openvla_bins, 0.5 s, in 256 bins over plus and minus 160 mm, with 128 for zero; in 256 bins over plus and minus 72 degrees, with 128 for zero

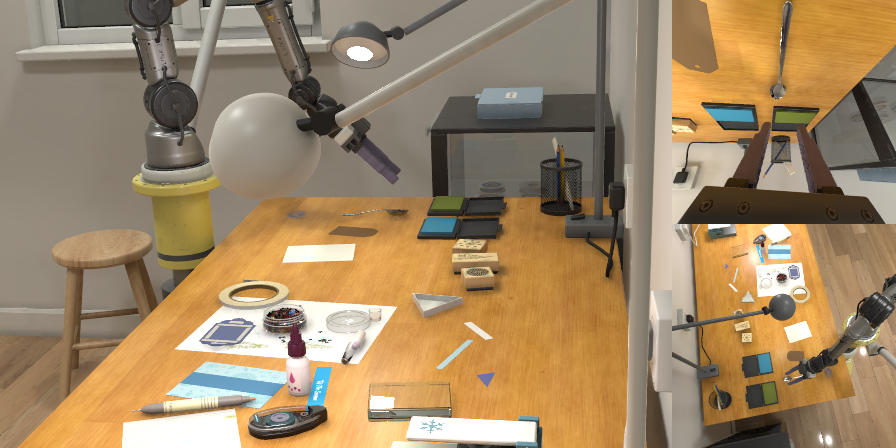R 114 -101 2088, 74 66 16, 14 -38 92, 38. Camera 1351, -6 -96 -29

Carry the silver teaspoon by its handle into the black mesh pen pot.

74 155 143 121 134 133 122
